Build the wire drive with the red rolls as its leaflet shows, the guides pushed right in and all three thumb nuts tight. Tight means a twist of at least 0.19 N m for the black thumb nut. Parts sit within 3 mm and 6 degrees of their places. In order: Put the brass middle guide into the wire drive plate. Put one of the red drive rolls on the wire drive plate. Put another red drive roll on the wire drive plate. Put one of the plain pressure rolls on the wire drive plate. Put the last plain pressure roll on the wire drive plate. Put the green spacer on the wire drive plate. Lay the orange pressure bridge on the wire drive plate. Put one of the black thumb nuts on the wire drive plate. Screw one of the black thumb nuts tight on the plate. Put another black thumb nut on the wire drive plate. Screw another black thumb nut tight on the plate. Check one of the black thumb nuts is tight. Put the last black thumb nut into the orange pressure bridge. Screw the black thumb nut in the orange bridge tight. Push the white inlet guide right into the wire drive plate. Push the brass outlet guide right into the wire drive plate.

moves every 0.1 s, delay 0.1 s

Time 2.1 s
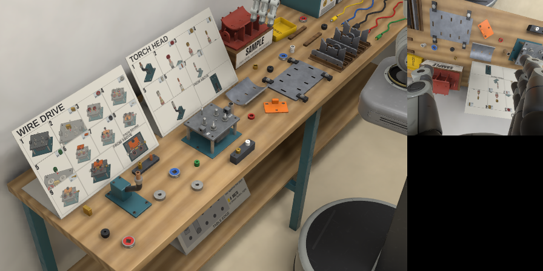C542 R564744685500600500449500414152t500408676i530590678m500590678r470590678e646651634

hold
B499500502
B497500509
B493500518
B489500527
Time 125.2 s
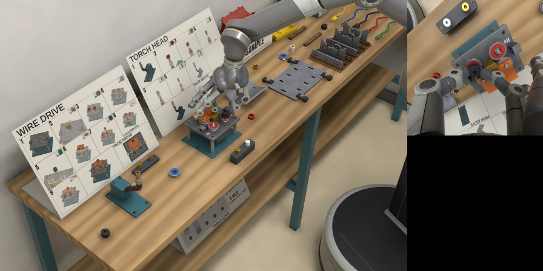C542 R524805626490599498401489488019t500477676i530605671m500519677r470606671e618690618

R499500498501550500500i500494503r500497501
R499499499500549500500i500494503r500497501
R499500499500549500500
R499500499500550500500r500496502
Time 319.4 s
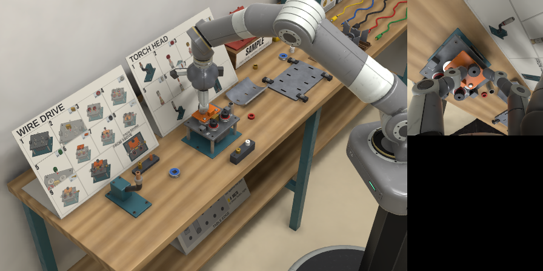C542 R505804632499599510491490599028t500473676i530624658m500525678r470625657e564684563

R500500499500505500500t500505500
R500499500500524500500t500499500m500495500
R499500501500543500500t500501500m500499500
R498500500500551500500t500505498i500499500m500494498r500498502
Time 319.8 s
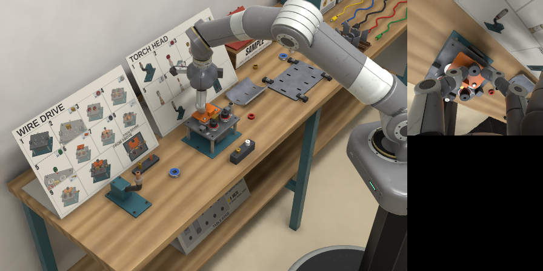C542 R505804632501599510517490598022t500475676i530624658m500520678r470625657e562685561

R499500500500552500500t500510497i500496503m500490496r500494505e481524485
R500500500500552500500t500512496i500492506m500486495r500493506
R500501501500552500500i500493506r500493506
R500501501500552500500i500495504r500492506
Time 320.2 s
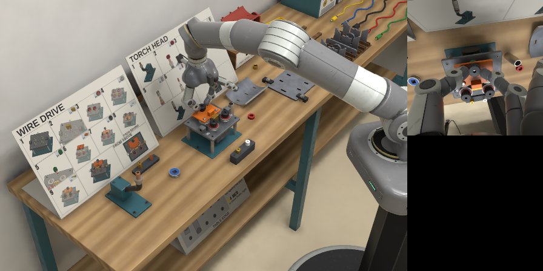C542 R505804631508599506582490556018t500477676i530613666m500518677r470619662e555695555

R501501501500552499500t500507498m500492498r500492506
R501503501499552499500t500504499i500501499m500497499r500495504
R501504502499552500500i500503498m500499500r500497502
R501505501500552500500i500504497r500500499
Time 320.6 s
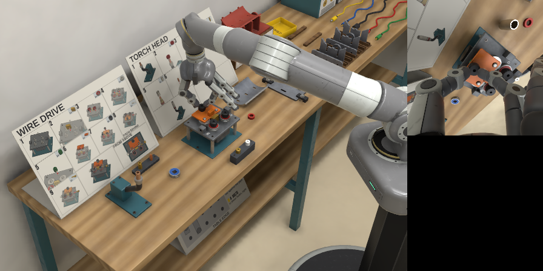C542 R505803632510599498597490480011t500479675i530611669m500514676r470612667e550704554

R501505500500552500500i500505496r500503498
R501505499500552500500i500504497m500498500r500501499
R501505499499552500500i500504497r500498501
R501505499499552500500r500500499
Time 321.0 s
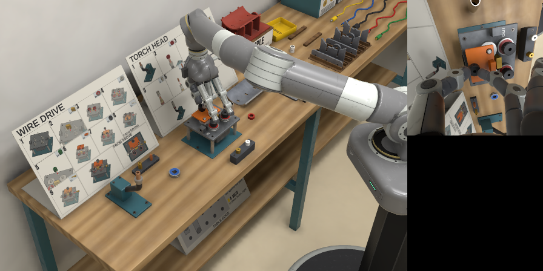C542 R505803632506599492553490416012t500480675i530613667m500515676r470613667e547712553

R501505500500549500500r500499500
R501505499500530500500
R500505499500510500500
hold
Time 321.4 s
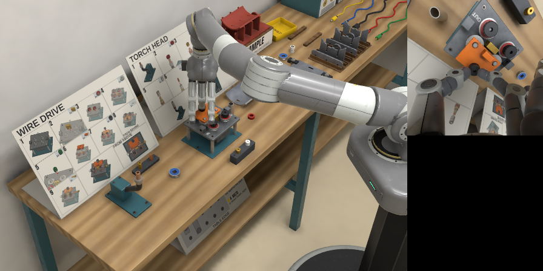C542 R505803632500600490499490401011t500480675i530616664m500515676r470611667e545718550

hold
R500502499499478500500t500502500
R500500499499457500500t500501500m500499500
R501500499500450500500t500499500m500501500
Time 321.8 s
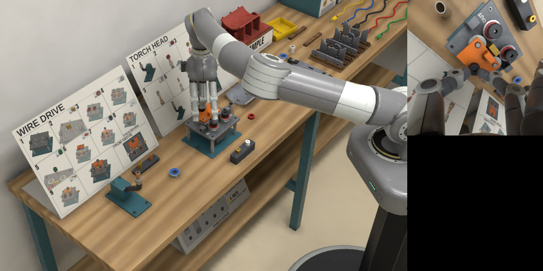C542 R505803632502599490520490403011t500480675i530616664m500514676r470611667e545716551

R500500499500449500500t500497500m500503500
R499501499500449500500t500496500m500505500
R499501499500449500500t500496500m500505500
R500500499500449500500
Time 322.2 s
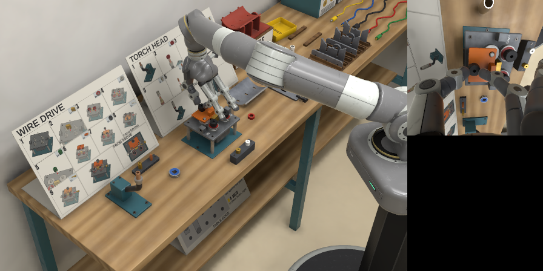C542 R505803632509599494582490444017t500477675i530616664m500517676r470611667e548709554

R501499499500450500500t500498500
R501499500500451500500i500504497m500503501r500506496e507485499
R500500500500452500500t500499500i500506495m500504501r500510493
R500500499500451500500t500499501m500504502r500510492
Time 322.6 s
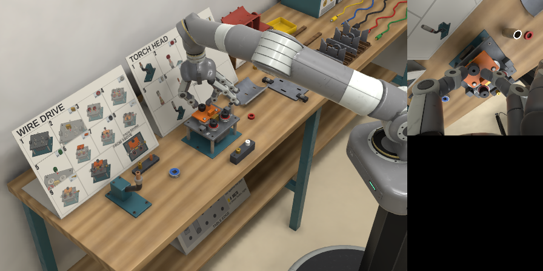C542 R505803632510599502598490518023t500474675i530617663m500521677r470614665e551702554

R500499500500451500500i500505495m500503501r500508494
R501501500500451501500i500504497r500505496
R500504500499451502500t500499500i500503497
R501505500497451502500i500504496m500501500
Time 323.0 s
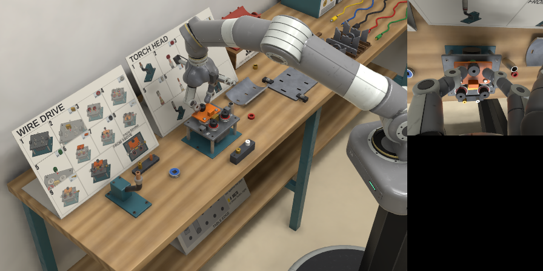C542 R505803632505600508558491581027t500473676i530622660m500524678r470624657e556693556

R501506500496454501500i500502498r500502498
R500504501497472501500
R500501500
hold
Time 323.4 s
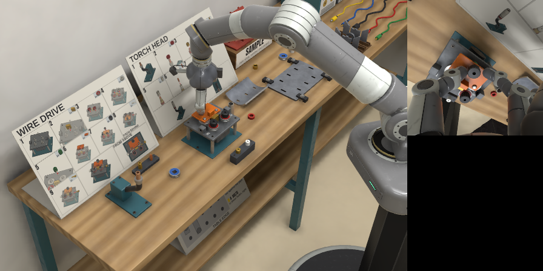C542 R505805632500600505508495600029t500473676i530625657m500525678r470622659e561687564

hold
Rt500504500m500496500r500502498
Rt500505500
R500501500t500505500m500496500
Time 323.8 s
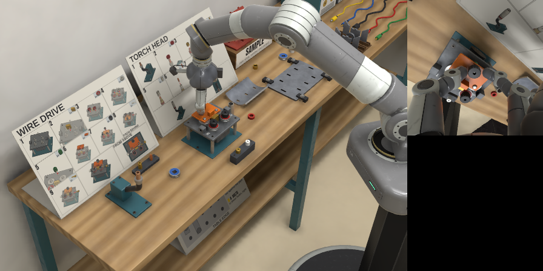C542 R505805632500600505509495600026t500474676i530625657m500523678r470622659e562687564

Rt500499500m500495500
Rt500501500m500499500
Rt500509497i500497503m500488496r500501499
Rt500517493i500493506m500478490r500498502
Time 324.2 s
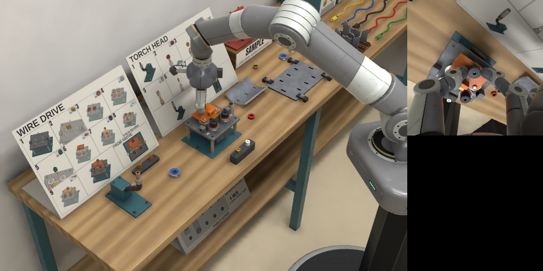C542 R505805632500600504509496600023t500475676i530625657m500521678r470621660e561687564

Rt500522491i500493506m500470486r500494505
R500500500500502500500i500492506r500492506
R500500500500511500500t500521492i500492506r500491506
R500500500500521500500i500492506r500493505
